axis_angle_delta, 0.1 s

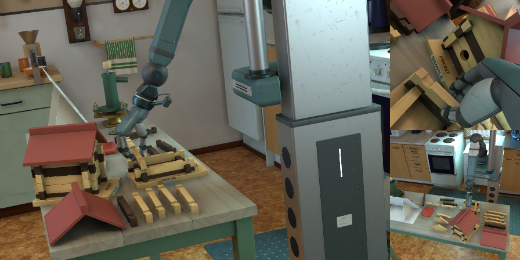R 49 545 81, 10 -12 -99, -13 98 -14, 12, tips 16 33 124, 23 60 126, 6 59 125. Base. Camera -1609 733 550, 95 -21 -24, -24 -96 -11

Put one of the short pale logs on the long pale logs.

position: 0.0 0.0 -0.3; rotation: -0.64 -0.60 0.48 0.6; gripper: 0.0; thumb: 0.1 0.9 -0.2; index: -0.1 -0.5 -0.1; middle: 0.0 -0.4 -0.2
base: 0.0 0.0 0.0
